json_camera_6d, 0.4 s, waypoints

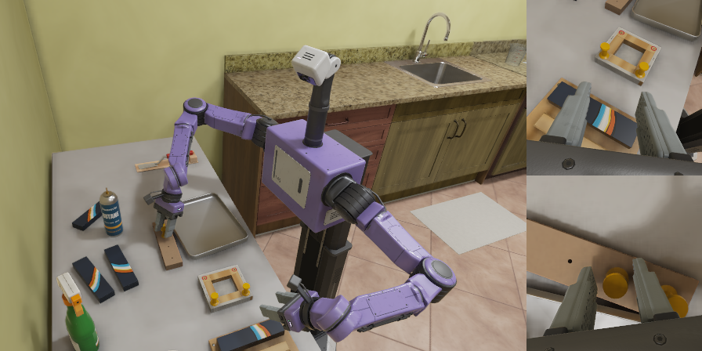R -351 195 1338, -27 92 29, -80 -38 46, 39. L 26 323 951, -63 12 77, 69 -36 63, 48. Base. Camera 987, 8 -82 -56
{"right": {"position": [-0.351, 0.195, 1.338], "rotation": [-0.529, 0.111, -0.842, -0.805, -0.380, 0.455], "gripper": 0.039}, "left": {"position": [0.026, 0.323, 0.951], "rotation": [-0.348, -0.927, -0.142, 0.693, -0.356, 0.626], "gripper": 0.048}, "base": [0.000, 0.000, 0.000]}

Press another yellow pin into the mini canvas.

{"right": {"position": [-0.351, 0.194, 1.338], "rotation": [-0.529, 0.110, -0.842, -0.805, -0.380, 0.456], "gripper": 0.016}, "left": {"position": [0.026, 0.323, 0.951], "rotation": [-0.348, -0.927, -0.142, 0.693, -0.356, 0.626], "gripper": 0.048}, "base": [0.000, 0.000, 0.000]}
